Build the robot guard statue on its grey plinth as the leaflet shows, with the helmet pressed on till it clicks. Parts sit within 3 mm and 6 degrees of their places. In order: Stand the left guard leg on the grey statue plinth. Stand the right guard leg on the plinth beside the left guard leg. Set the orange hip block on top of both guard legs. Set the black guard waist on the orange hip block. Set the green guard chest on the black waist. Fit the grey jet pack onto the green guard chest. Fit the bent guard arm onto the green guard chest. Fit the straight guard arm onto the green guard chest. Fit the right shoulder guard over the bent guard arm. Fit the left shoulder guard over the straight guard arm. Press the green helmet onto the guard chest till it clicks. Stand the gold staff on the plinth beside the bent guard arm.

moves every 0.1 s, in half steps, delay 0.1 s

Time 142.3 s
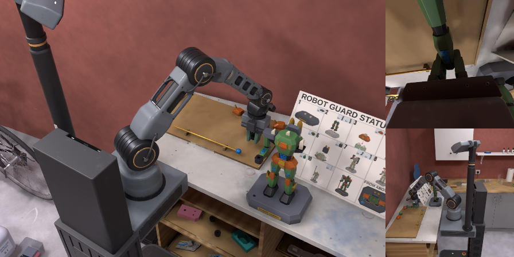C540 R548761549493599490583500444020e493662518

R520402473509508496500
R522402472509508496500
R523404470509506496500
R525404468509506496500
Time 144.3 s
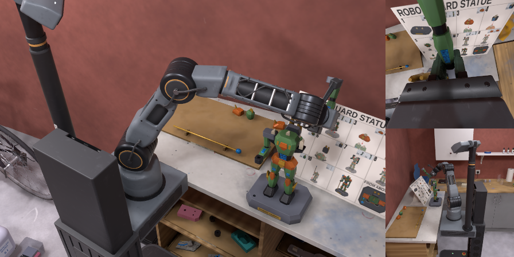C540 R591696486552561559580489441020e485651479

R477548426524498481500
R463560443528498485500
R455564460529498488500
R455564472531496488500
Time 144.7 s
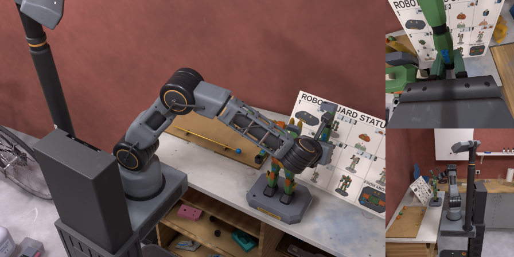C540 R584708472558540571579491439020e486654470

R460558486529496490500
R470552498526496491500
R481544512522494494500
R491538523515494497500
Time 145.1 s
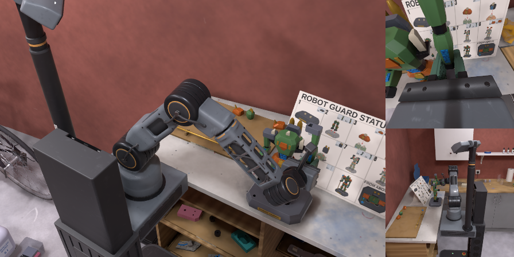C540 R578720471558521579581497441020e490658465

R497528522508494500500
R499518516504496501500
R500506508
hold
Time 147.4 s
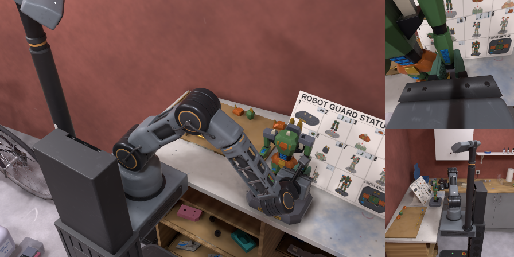C540 R576731476556517581582500443020e496663463

R500510500
R500510500
R500512500
R500512500
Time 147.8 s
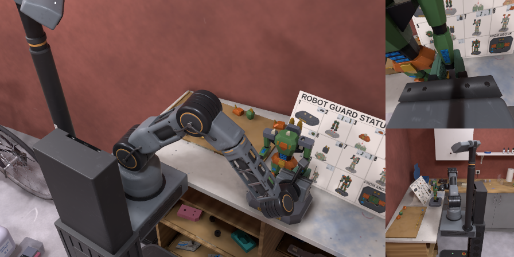C540 R576734475556518581582500443020e497665463

R500510500
R500510500
R500510500
R500512500
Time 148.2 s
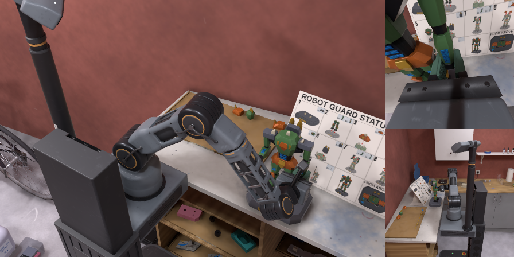C540 R576736475556518581582500443020e498666462

R500512500
R500508500
hold
hold
R500500500
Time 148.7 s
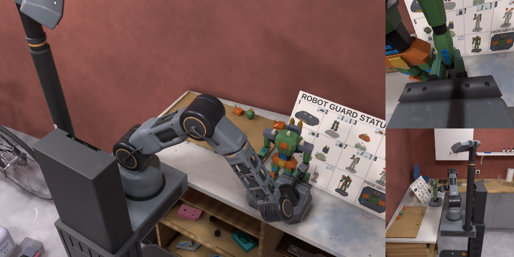C540 R577737475556517581582500443020e498667462

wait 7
R500500500500500500510
R500500500500500500507
hold
hold
hold
hold
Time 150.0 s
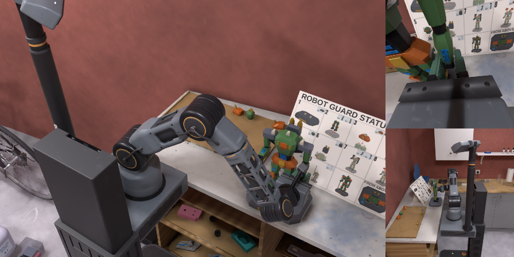C540 R576737475556517581582500443027e498667462

hold
hold
R498498489500502500500
R494496478500504500500
R491494463500508500500
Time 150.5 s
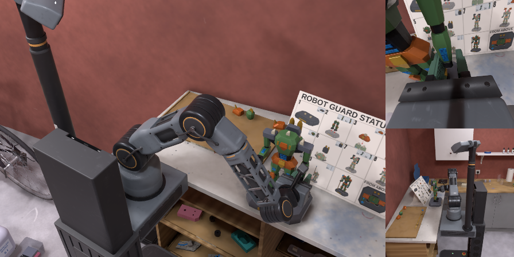C540 R576737473557517580581500442027e498667461

R491492455500510500500
R489492457498510500500
R487490465494508499500
R475480481484504497500
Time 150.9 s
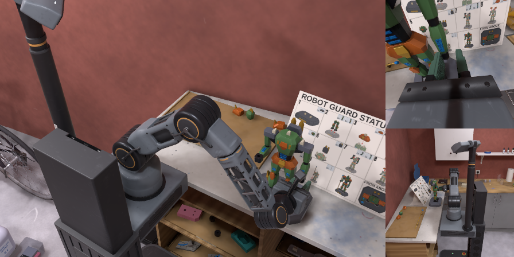C540 R573735464563519576577498436027e494665458

R460468498472502496527
R445454507458500493500
R439444510451496490500
R438438512448492485500
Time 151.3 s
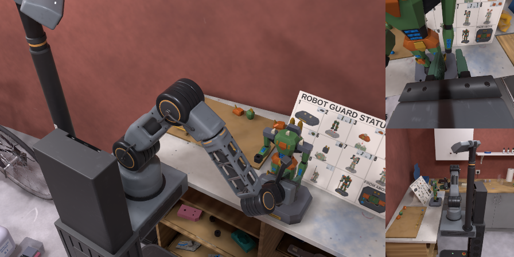C540 R562726465565536567576476440036e480651466

R440434512444490482500
R446434515445488480500
R452436523447484479500
R458444534449480479500
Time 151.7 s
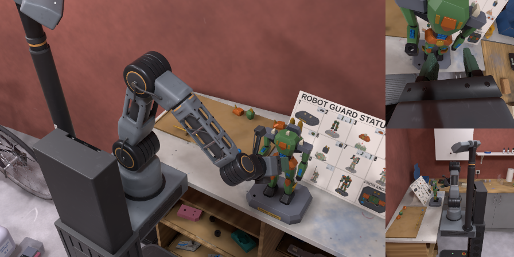C540 R550712468566551555574444463054e459641481

R462452545453474480500
R466462556455470480500
R468472565457466481500
R470480574461462484500
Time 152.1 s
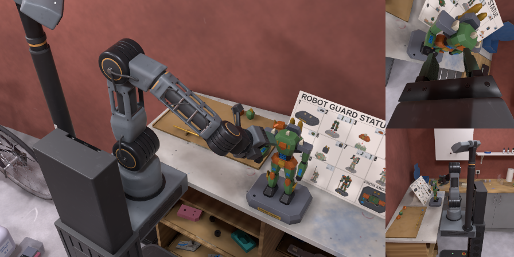C540 R542704480564559549568426501054e443639491

R473488580462458484500
R476496585466456485500
R475502589468454487500
R477508591470452488500
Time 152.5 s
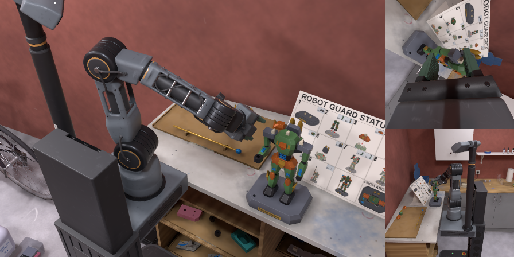C540 R537703499555567551552425542054e433640493

R477516591472450488500
R479520592474448488500
R481524592474448488500
R485528591474450486500
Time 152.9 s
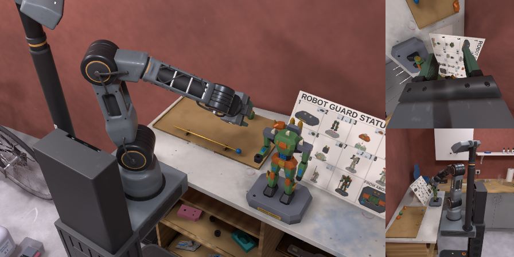C540 R532707519541573554523434572054e433640490

R488530589476450487500
R490532588476448487500
R495534585477450485500
R497534583477450483500
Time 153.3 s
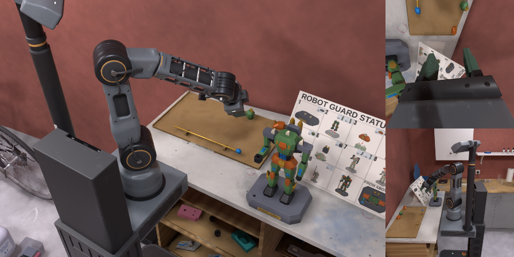C540 R530714538529580552486449585054e442639489

R499532582477450481500
R503534582477450481500
R503534582479450481500
R506534581479450481500
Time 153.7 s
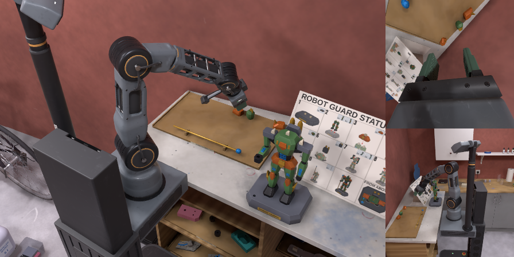C540 R530721556522585548448469580054e454640495

R506534579480450479500
R507536577482448480500
R507538577481448482500
R507540573481450484500
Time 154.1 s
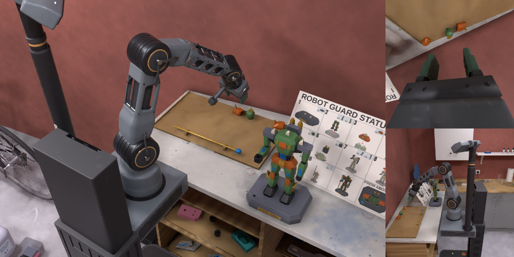C540 R532728573518589542418490556054e465643506

R506542571481450484500
R504542568481448484500
R503542564480448486500
R502544558478448489500
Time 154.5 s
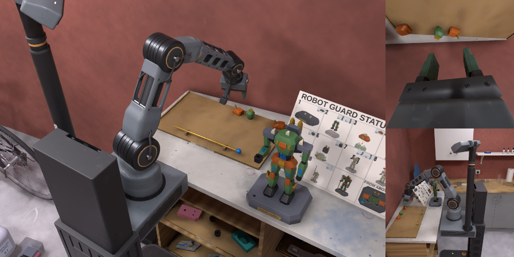C540 R533737587514593534402507520054e474650518

R503544554476448489500
R504544548473450490500
R505546544473450492500
R506546538471452494500
